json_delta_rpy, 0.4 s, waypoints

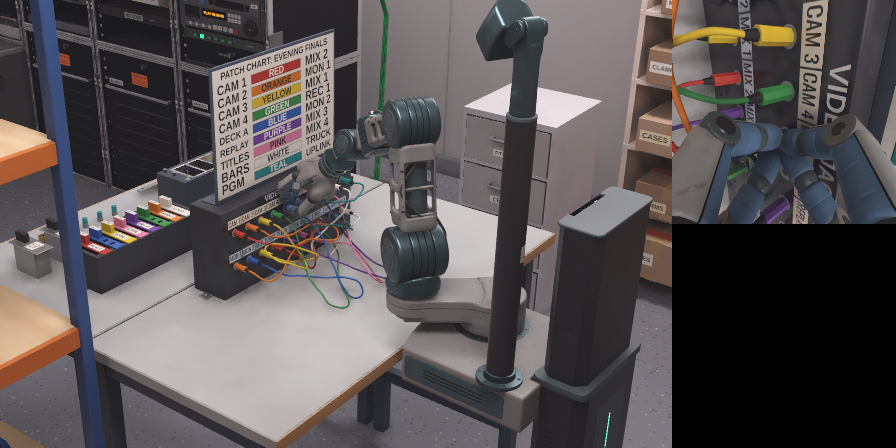R 629 -13 1028, 69 4 -72, 55 -68 49, 4, tips 0 -15 156, 9 0 153, 0 8 153, -15 0 156. Base. Camera -863 1605 2016, 58 -69 -43, -77 -64 0

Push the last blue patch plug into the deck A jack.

{"arm": {"position": {"x": -2.7, "y": 1.2, "z": 13.7}, "rotation": {"roll": -0.2, "pitch": -1.2, "yaw": 0.1}, "grip": 0.13, "thumb": {"thumb_x": 0.0, "thumb_y": -8.2, "thumb_z": 2.0}, "index": {"index_x": 13.4, "index_y": 0.0, "index_z": 4.1}, "middle": {"middle_x": 0.0, "middle_y": 14.3, "middle_z": 4.1}, "ring": {"ring_x": -8.2, "ring_y": 0.0, "ring_z": 2.1}}, "base": {"forward": 0.2, "left": 0.0, "turn_left": 0.0}}
